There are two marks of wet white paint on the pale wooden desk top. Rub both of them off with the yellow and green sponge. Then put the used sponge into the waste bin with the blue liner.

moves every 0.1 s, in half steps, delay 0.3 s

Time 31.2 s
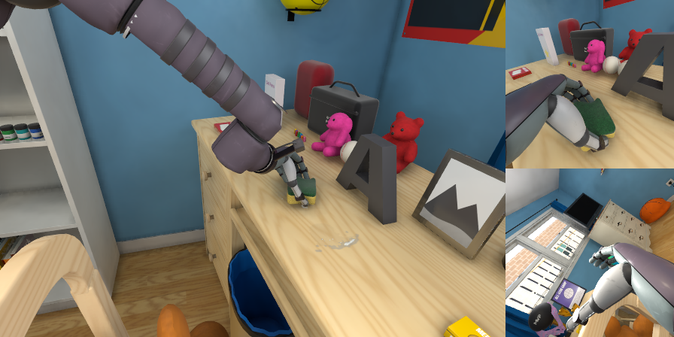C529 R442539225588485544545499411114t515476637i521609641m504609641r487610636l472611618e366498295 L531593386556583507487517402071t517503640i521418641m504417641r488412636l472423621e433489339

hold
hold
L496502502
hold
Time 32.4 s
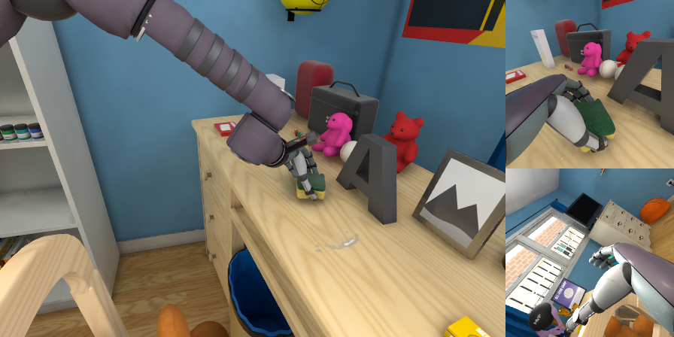C529 R442539226588485544545499411114t515476637i521609641m504609641r487610636l472611618e366498295 L536590389556583506486516402071t516504640i521418641m504418641r488412636l472423621e433492343

L521496374500506500500
L521498370500506500500
L522500371e514510442
L521506379500504500500
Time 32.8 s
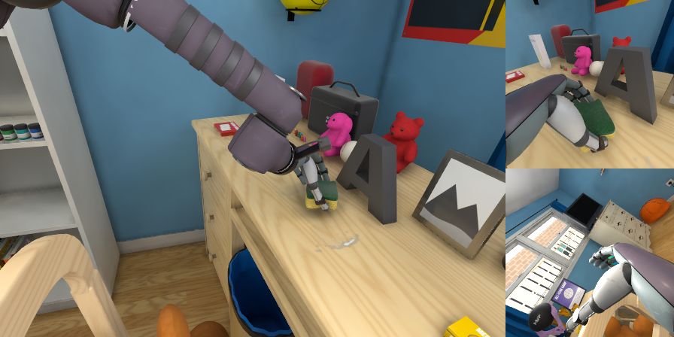C529 R442539225588485544545499411114t515476637i521609641m504609641r487610636l472611618e366498295 L539587372556583505484517403071t516504640i521419641m504418641r488412636l472423621e433489337

L518516391500504500500
L513528421
L508538447
L509530478
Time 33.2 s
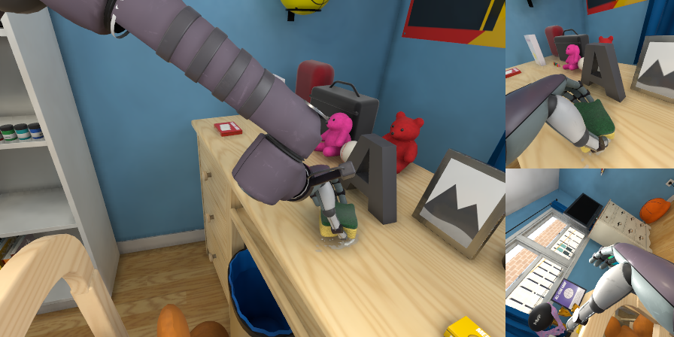C529 R442539225588485544545499411114t515476637i521609641m504609641r487610636l472611618e366498295 L543587352556583503481517403071t516504640i521419641m504418641r488412636l472423621e435490328

L511516495
L506504508
L495504513
L481504511
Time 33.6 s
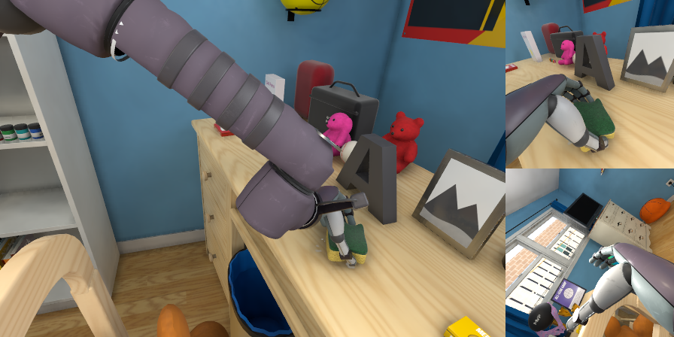C529 R442539225588485544545499411114t515476637i521609641m504609641r487610636l472611618e366498295 L545592344556583503481517403071t516504640i521419641m504417641r488412636l472423621e438495323

L469504504
L466502490
L472502474
L491502462
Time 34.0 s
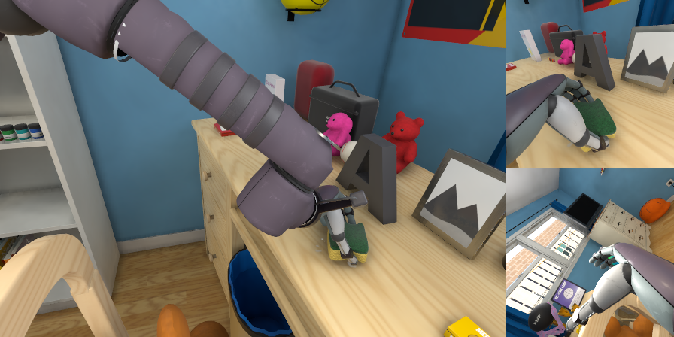C529 R442539225588485544545499411114t515476637i521609641m504609641r487610636l472611618e366498295 L545593345556583503480516403071t518504640i521419641m504418641r488412636l472423621e438495324

L509502460
L533502471
L548502488500502500500
L548504517
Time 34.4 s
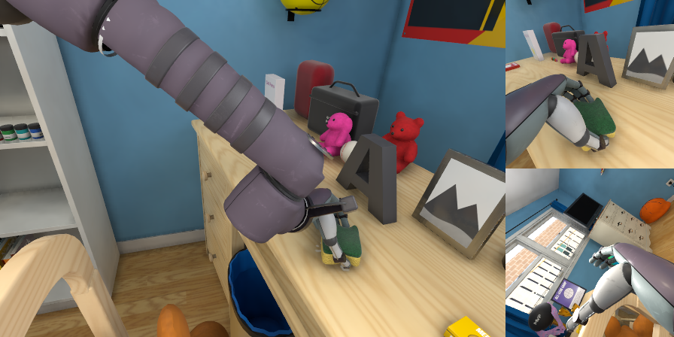C529 R442539226588485544545499411114t515476637i521609641m504609641r487610636l472611618e366498295 L542593341556583503481517403070t517503640i521418641m504417641r488412636l472423621e437493322

L540504541
L513504558
L484502563
L453502549
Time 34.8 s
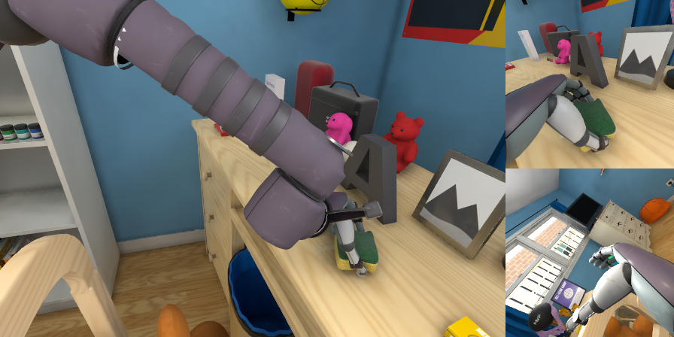C529 R442539225588485544545499411114t515476637i521609641m504609641r487610636l472611618e366498295 L549593340556583502480516403071t517504640i521418641m504418641r488412636l472423621e439497322

L428502526
L422502486
L431502453
L464502431
